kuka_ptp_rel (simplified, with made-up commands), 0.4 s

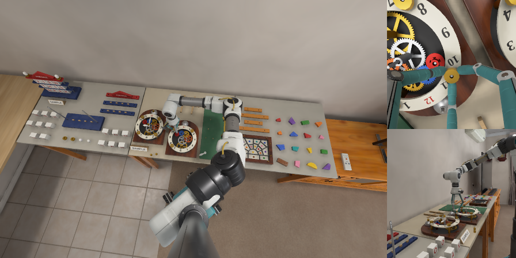R joints 51 50 -70 91 -115 80 -126, 485 -234 84, 0 0 -100, 96 -26 0, 21, tips 0 -16 200, 15 8 200, -14 9 200. Torso joints 508. Base. Head -39 67. Camera 21 -46 1229, 30 -24 -92, -62 -78 0

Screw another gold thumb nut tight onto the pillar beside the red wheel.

PTP_REL {A1 -3.33, A2 -0.83, A3 4.95, A4 0.24, A5 -2.32, A6 2.30, A7 44.14}
GRIP(4.2)
SET_thumb({thumb_x 0.0, thumb_y 7.2, thumb_z -2.4})
SET_index({index_x -8.6, index_y -4.9, index_z -3.5})
SET_middle({middle_x 8.6, middle_y -5.1, middle_z -3.7})
